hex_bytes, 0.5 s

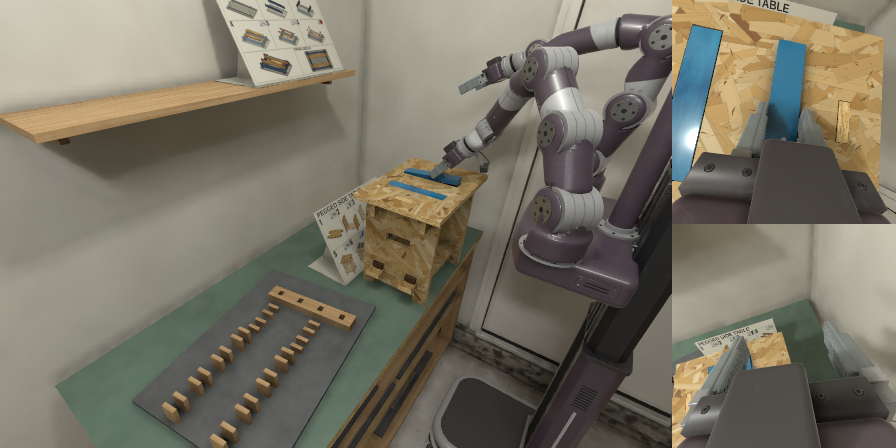R 458 212 1240, -58 53 62, 73 0 68, 94. L 350 470 1121, -49 77 41, 62 -2 78, 39. Base. Camera 1678, 0 52 85, 100 0 0

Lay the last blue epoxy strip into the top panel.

8008008008008008000097B47FA82A7F2885805B05800800800
